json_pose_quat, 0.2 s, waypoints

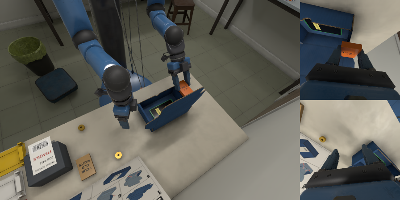R 548 -192 906, 14 1 -99, -79 61 -11, 72. L 528 107 911, 62 0 -79, 0 100 0, 51. Base. Camera 773 -260 1453, -40 30 -87, 51 86 6
{"right": {"position": [0.548, -0.192, 0.906], "rotation": [0.066, -0.441, 0.895, -0.027], "gripper": 0.072}, "left": {"position": [0.528, 0.107, 0.911], "rotation": [0.326, -0.002, 0.945, 0.000], "gripper": 0.051}, "base": [0.000, 0.000, 0.000]}

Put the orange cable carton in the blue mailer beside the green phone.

{"right": {"position": [0.572, -0.249, 0.907], "rotation": [0.067, -0.313, 0.947, -0.021]}, "left": {"position": [0.533, 0.074, 0.909], "rotation": [0.325, -0.001, 0.946, -0.001], "gripper": 0.049}}
